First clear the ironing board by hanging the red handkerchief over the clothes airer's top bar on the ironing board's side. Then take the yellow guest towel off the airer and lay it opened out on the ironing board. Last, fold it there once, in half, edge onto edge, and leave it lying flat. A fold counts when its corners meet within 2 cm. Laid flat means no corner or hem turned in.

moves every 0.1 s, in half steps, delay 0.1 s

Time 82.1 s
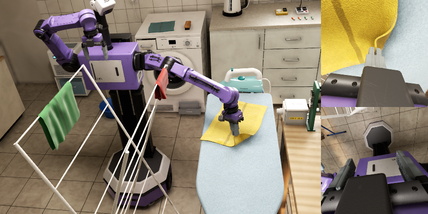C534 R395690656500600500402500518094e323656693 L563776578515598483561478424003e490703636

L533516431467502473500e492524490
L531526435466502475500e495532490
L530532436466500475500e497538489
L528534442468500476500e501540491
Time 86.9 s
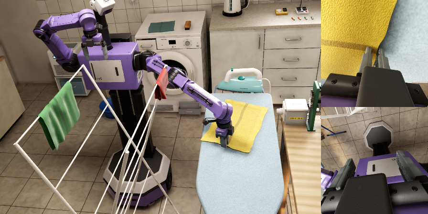C534 R394690656500600500402500518094e323656693 L548787573503600505450506413015e495720636

L501510503500500500494
L500510504500500500494
L500510504502500501494
L501510503502500501495
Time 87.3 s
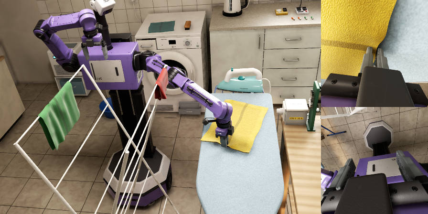C534 R395690656500600500402500518094e323656693 L548786573504600504450506413011e494719635

L501510503502500501495
L501508503501498503495
hold
hold
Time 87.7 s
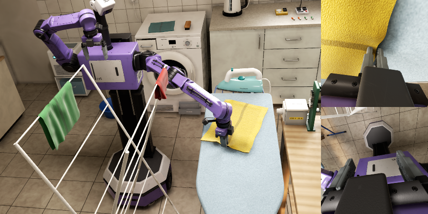C534 R395690656500600500402500518094e323656693 L547786573504600504450506414010e494718635

L502510504502500501500
hold
hold
hold
hold
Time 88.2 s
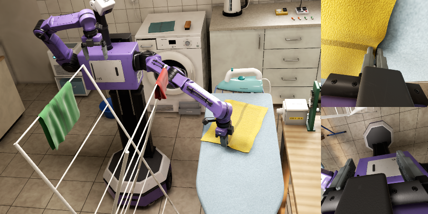C534 R395690656500600500402500518094e323656693 L547786573504600504450506413009e494718635

L505500508490500508500
L507492511477500514500
L510484518467500519500e486412508
L510482522462500519500
L511482523461500521500
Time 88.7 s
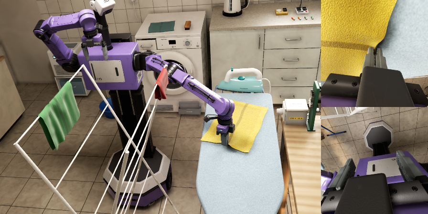C534 R395690656500600500402500518094e323656693 L548785574498600494450494414005e493710635

L509484520460500520500
L509484520461500521500
L509484520461500521500
L510484522461500521500
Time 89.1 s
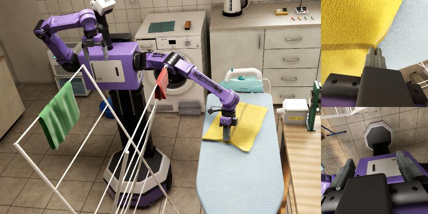C534 R395690656500600500402500518094e323656693 L550782578486595472452469418003e495699641

L513486525462500519500
L514488527465500518500
L515488528469500516500
L514490530475500513500e533492542
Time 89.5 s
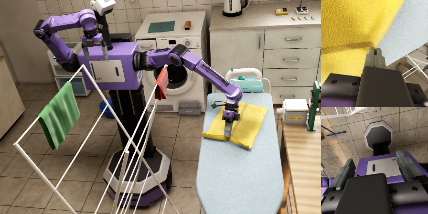C534 R395690656500600500402500518094e323656693 L552779581476584452457446427003e504694649

L515490533482500510500
L516492538489500507500
L519494542
L524496545501500498500
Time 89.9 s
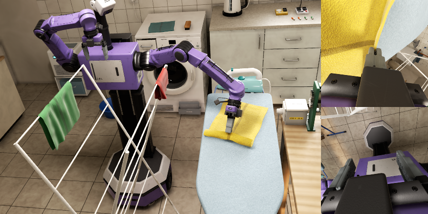C534 R395690656500600500402500518094e323656693 L555778587471576442461435435003e509693656

L525500551510500495500
L527504555520500491500
L527506555525500487500
L521504539521500489500
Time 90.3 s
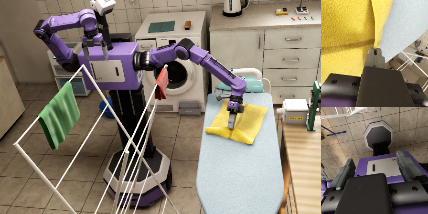C534 R395690656500600500402500518094e323656693 L559778595472578445460438432003e510691658

L511502521
hold
hold
hold
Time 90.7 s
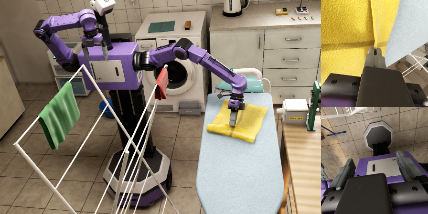C534 R395690656500600500402500518094e323656693 L561778600476584452457446427003e509690657

hold
L498492492513500494500
L493484484525500487500
L491478476535500482500e441498443
L488476474539500479500
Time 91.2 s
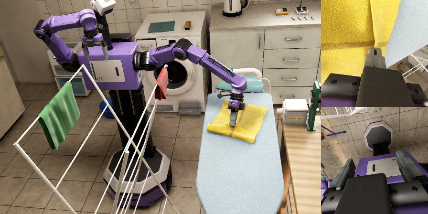C534 R395690656500600500402500518094e323656693 L561777599478587457456451424003e506690655

L490476475540500480500
L491476476538500481500
L496484483527500486500
hold
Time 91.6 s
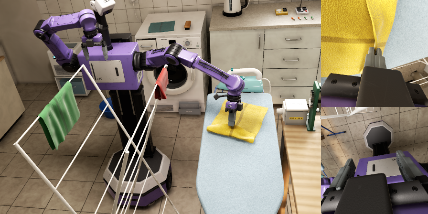C534 R395690656500600500402500518094e323656693 L560773595489597478452475416003e497691645

L499496497
hold
hold
hold
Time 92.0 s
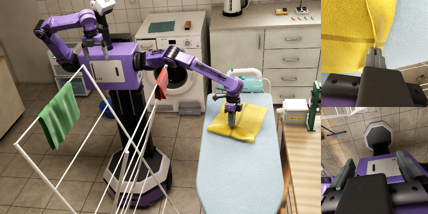C534 R395690656500600500402500518094e323656693 L559772594492598484451482415003e495692643

hold
L507502516493500503500
L515504533487500506500
L524506548483500508500
L527506552482500510500
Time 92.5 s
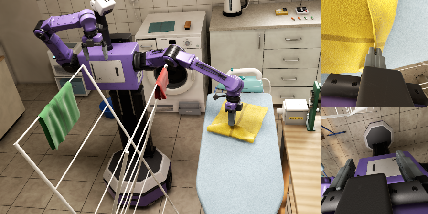C534 R395690655500600500402500518094e323656693 L560772595491598481451479415003e496691645

L527506555483500508500
L527506555483500508500
L527506559487500506500
L527504559489500507500e529496532
